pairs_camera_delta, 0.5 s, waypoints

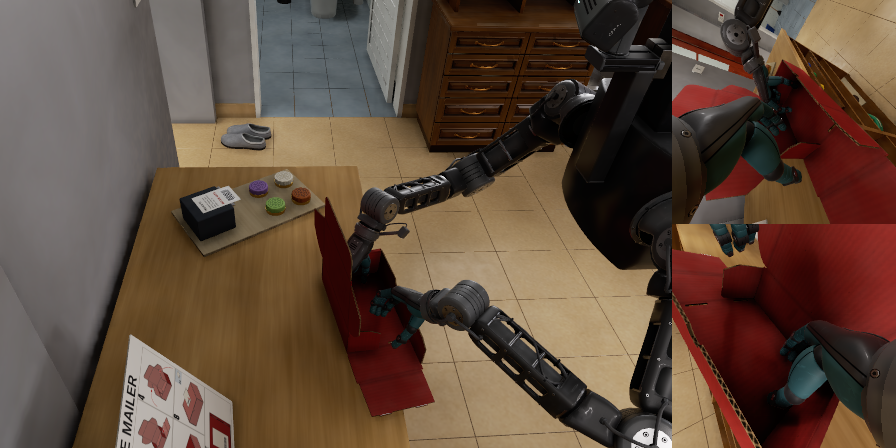R 43 160 1340, 0 79 62, -72 43 -54, 62, tips 15 7 124, 24 85 125, 6 83 124, -10 40 66. L 116 221 1135, -52 71 47, 27 66 -70, 69, tips 15 -5 125, 21 -89 126, 4 -89 126, -13 -88 122. Base. Camera 1017, 5 -75 -66

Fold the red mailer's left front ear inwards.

R: position x=+4 y=+16 z=+17 rotation rx=+0.6 ry=+1.3 rz=-1.2 grip=+1 thumb thumb_x=+0 thumb_y=+10 thumb_z=+0 index index_x=+0 index_y=+0 index_z=+0 middle middle_x=-2 middle_y=+19 middle_z=+3 ring ring_x=+0 ring_y=+0 ring_z=+0 | L: position x=+54 y=+4 z=-2 rotation rx=+13.0 ry=-16.9 rz=-13.2 grip=+1 thumb thumb_x=+0 thumb_y=+0 thumb_z=+0 index index_x=+0 index_y=+0 index_z=+0 middle middle_x=+0 middle_y=-1 middle_z=+0 ring ring_x=+0 ring_y=-1 ring_z=-1 | base forward=+0 left=+0 turn_left=+0.0
